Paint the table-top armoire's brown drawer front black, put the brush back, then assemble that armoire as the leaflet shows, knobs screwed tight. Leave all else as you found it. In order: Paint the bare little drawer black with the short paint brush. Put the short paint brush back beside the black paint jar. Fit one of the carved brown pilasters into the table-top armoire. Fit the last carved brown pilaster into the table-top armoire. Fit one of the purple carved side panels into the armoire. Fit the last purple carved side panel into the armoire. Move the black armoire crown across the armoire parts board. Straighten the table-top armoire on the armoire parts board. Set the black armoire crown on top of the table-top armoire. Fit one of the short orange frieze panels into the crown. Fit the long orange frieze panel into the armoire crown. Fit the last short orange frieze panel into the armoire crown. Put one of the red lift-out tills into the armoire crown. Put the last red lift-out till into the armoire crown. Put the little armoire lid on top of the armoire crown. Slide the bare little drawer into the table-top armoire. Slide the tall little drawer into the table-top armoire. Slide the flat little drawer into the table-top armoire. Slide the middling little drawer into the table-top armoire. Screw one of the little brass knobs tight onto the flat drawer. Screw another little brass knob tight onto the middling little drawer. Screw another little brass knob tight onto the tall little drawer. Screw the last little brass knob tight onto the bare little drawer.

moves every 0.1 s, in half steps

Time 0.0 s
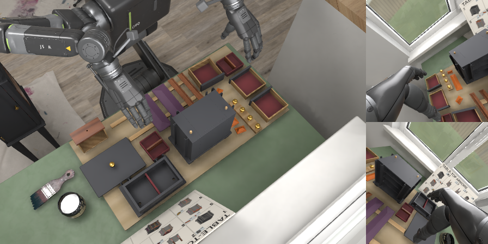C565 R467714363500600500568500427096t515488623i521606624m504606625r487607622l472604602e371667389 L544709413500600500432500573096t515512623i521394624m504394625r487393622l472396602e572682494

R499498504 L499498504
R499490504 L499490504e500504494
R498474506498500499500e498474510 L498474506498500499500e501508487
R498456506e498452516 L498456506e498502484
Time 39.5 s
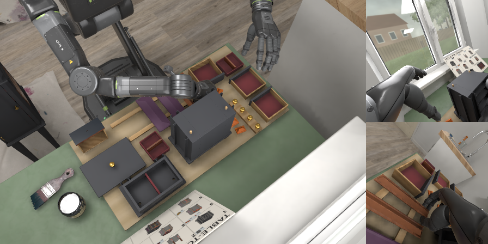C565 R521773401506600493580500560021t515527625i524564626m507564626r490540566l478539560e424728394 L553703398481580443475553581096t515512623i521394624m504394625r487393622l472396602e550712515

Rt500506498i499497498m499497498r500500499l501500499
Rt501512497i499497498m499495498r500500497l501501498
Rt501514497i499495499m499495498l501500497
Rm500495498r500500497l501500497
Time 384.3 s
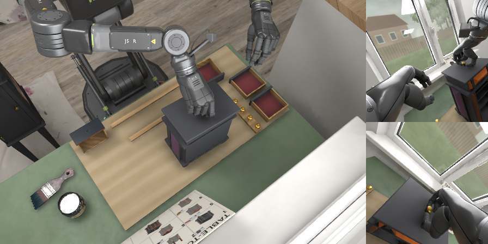C565 R514712359499599487556490418005t517533606i518562608m506545565r490541559l479538554e420663387 L553703398481579442475553581024t515473624i524434626m506433626r491460566l479461560e553684523

R499496512
R498502506506500499500
R499508502511500498500e503506500
R497510500513500500500
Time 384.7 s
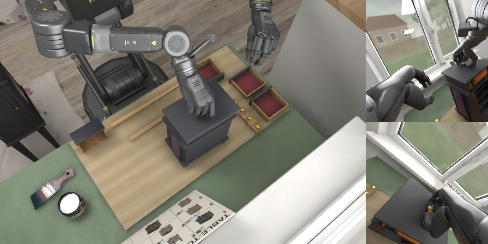C565 R514713360499600492556494417005t517534606i518563608m506545565r490541559l479538554e420663387 L553703398481579442475553581024t515473624i524434626m506433626r491460566l479461560e553684523

R497506500512500501500
R496504499
R497502498
hold
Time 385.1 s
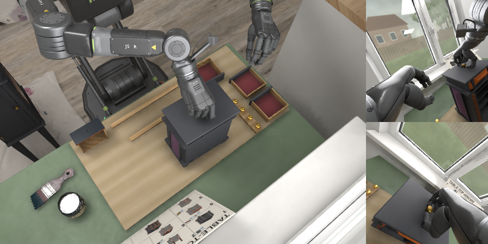C565 R514714359499600496556498417005t517534605i518563608m506545565r490541559l479538554e421665387 L553703398481579442475553581024t515473624i524434626m506433626r491460566l479461560e553684523

R496496499
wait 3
Rt500501500i500498500
Rt500501500i500499500
Rt500499500i500501500
Rt500498500i500502499
Rt500497501i500503499
Rt500497500i500503499
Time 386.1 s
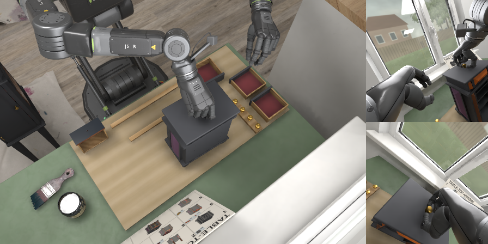C565 R514714359499600496556497417008t517532606i518565608m506545565r490541559l479538554e421665387 L553703398481579442475553581024t515473624i524434626m506433626r491460566l479461560e553684523

Rt499491500i499508500m500499503r500500502l500500502
Ri499506500m500499505r500499504
Rm500499507l500501504
Rm500500506r500500504
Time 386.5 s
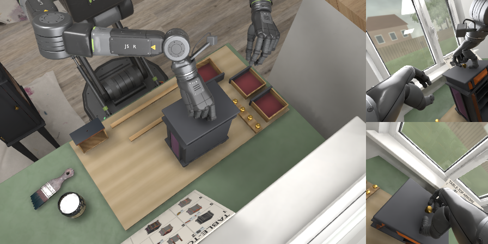C565 R514714359499600496556497417019t516523606i517571608m506543570r491540562l478538556e421665387 L553703398481579442475553581024t515473624i524434626m506433626r491460566l479461560e553684523

Rr500501503l501501503
Rm500500502r500500502
Rr500500502
hold
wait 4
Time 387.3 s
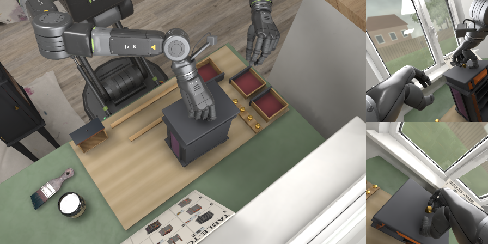C565 R514714359499600496556497417019t516523606i517572608m506543574r491540566l479539559e421665386 L553703398481579442475553581024t515473624i524434626m506433626r491460566l479461560e553684523

R497484500
R496458502
R496442502
R496446502
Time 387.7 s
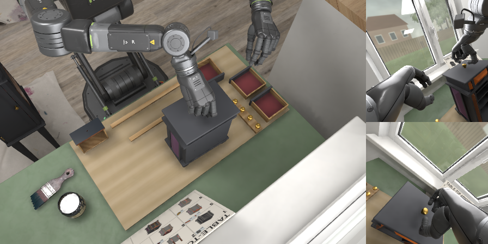C565 R514707359499600496556497417019t516523606i517572608m506543574r491540566l479539559e421662388 L553703398481579442475553581024t515473624i524434626m506433626r491460566l479461560e553684523

R497464500
R497482500
hold
hold
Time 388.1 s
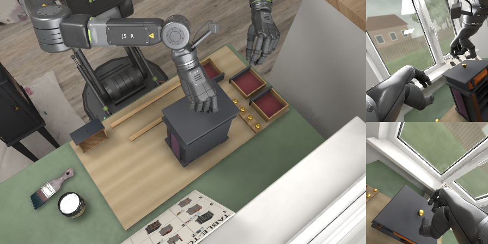C565 R514703359499600496556497417019t516523606i517572608m506543574r491540566l479539559e421661389 L553703398481579442475553581024t515473624i524434626m506433626r491460566l479461560e553684523

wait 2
Rt501498504i500504506m500500505
Rt501489514i501514515m499502521
Rt500477518i504526516m499522542
Rt499470513i506528510m500555545
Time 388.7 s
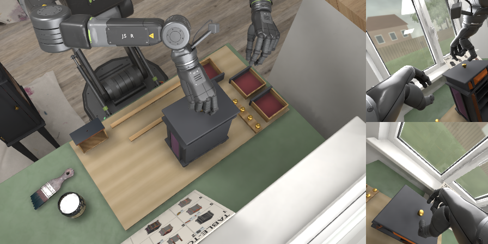C565 R514703359499600496556497417038t517513619i517586622m505546596r491540566l479539559e421661389 L553703398481579442475553581024t515473624i524434626m506433626r491460566l479461560e553684523

Rt499475504i505516503m501554530
Rt498486499i504505500m501542510
Ri502503500m501519500
hold
